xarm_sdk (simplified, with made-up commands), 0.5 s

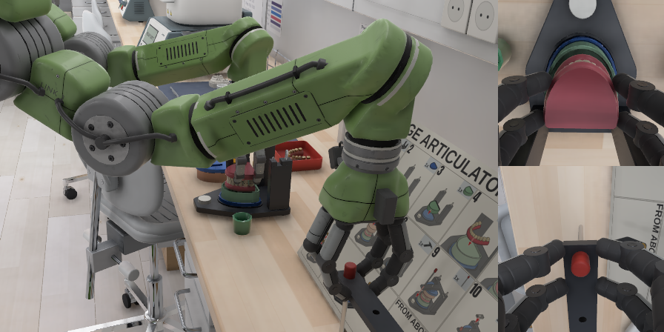R 437 -435 1010, 0 0 -100, 100 -1 0, 21, tips 18 -19 145, 18 19 145, -18 19 145, -18 -19 145. L 446 58 930, 0 0 -100, 2 100 0, 47, tips 19 32 146, 18 -31 146, -18 -38 146, -18 39 146. Base. Camera 150 -924 1396, 27 87 -41, 96 -28 4
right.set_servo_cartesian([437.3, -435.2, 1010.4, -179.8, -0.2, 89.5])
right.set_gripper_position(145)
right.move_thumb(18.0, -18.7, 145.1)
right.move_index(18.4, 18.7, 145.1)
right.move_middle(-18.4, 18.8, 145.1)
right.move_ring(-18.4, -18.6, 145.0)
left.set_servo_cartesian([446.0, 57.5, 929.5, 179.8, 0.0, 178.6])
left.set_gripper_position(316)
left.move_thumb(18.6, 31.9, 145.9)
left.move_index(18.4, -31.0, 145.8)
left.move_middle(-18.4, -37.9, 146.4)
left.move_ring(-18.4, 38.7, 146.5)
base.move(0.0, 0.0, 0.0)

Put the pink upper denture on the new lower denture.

right.set_servo_cartesian([437.1, -435.1, 1011.3, -179.9, 0.1, 89.5])
right.set_gripper_position(44)
right.move_thumb(18.2, 3.4, 134.8)
right.move_index(19.4, -14.3, 128.1)
right.move_middle(-17.4, -16.2, 125.1)
right.move_ring(-17.4, 16.4, 125.0)
left.set_servo_cartesian([446.2, 58.1, 928.8, 179.8, 0.1, 178.9])
left.set_gripper_position(336)
left.move_thumb(18.6, 34.0, 145.8)
left.move_index(18.4, -32.7, 145.8)
left.move_middle(-18.4, -39.7, 146.5)
left.move_ring(-18.4, 40.5, 146.6)
base.move(0.1, 0.0, 0.0)
